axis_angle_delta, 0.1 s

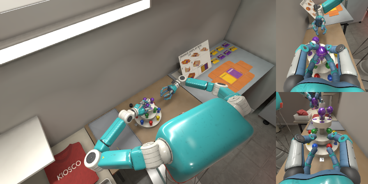R 448 -81 166, -17 97 -17, 72 0 -70, 44, tips 0 -29 123, 29 0 123, 0 29 123, -29 0 123. L 378 108 248, 26 -87 -42, -77 -45 46, 24, tips 0 18 123, 20 0 123, 0 -19 123, -18 0 123. Base. Camera -134 410 1163, 56 -26 -79, -45 -89 -3

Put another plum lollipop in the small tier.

right position: 0.0 0.0 0.0; gripper: 4.4; thumb: 0.0 0.0 0.0; index: 0.0 0.0 0.0; middle: 0.0 0.0 0.0; ring: 0.0 0.0 0.0
left position: 0.1 -1.9 0.3; rotation: -0.53 0.17 0.83 10.8; gripper: 0.9; thumb: 0.0 -0.9 -0.4; index: -1.4 0.0 -0.6; middle: 0.1 1.4 -0.6; ring: 1.3 0.0 -0.6
base: 0.0 0.0 0.0
